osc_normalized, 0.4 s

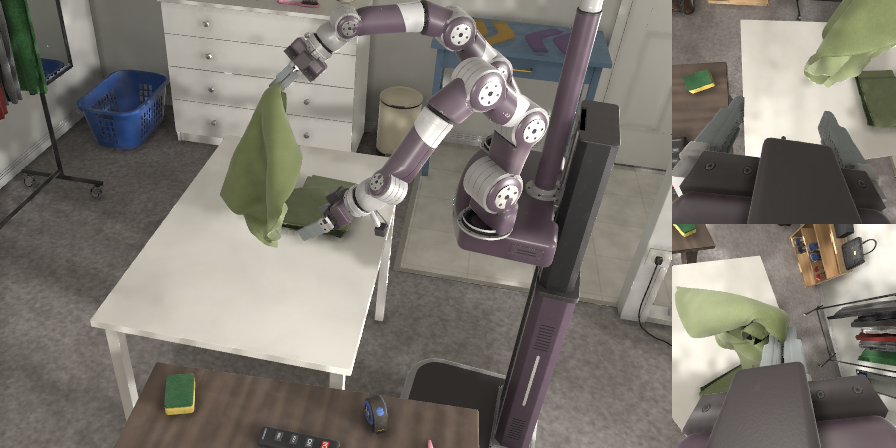R 606 141 574, 64 33 -69, 75 -9 66, 7. L 430 346 357, 74 -10 -66, -14 -99 0, 94. Base. Camera 26 1530 1264, 23 -77 -59, -95 -31 3

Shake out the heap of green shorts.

[0.117, -0.044, -0.018, 0.007, -0.024, -0.004, 0.91, 0.061, -0.281, 0.204, -0.044, -0.227, -0.062, -1.00, 0.000, 0.000, 0.000]
